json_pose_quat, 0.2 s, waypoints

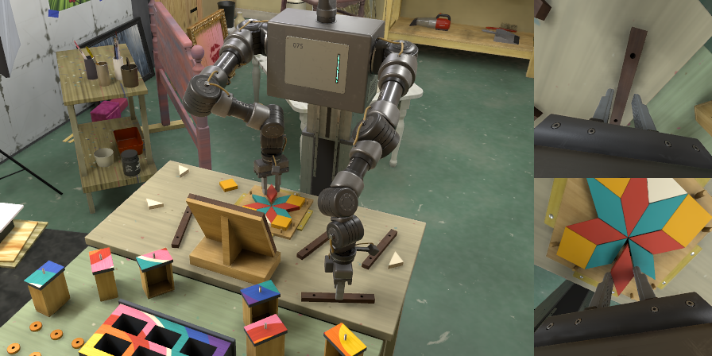R 323 -73 874, 0 0 -100, 72 -70 0, 36. L 675 285 858, 0 0 -100, 93 38 0, 33. Base. Camera 1756 539 1948, -77 -33 -55, -40 91 1
{"right": {"position": [0.323, -0.073, 0.874], "rotation": [0.000, 0.921, 0.389, -0.001], "gripper": 0.036}, "left": {"position": [0.675, 0.285, 0.858], "rotation": [0.001, 0.559, 0.829, 0.000], "gripper": 0.033}, "base": [0.000, 0.000, 0.000]}

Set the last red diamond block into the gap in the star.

{"right": {"position": [0.324, -0.072, 0.869], "rotation": [0.000, 0.921, 0.389, 0.001], "gripper": 0.033}, "left": {"position": [0.675, 0.285, 0.852], "rotation": [0.001, 0.561, 0.828, 0.001]}}
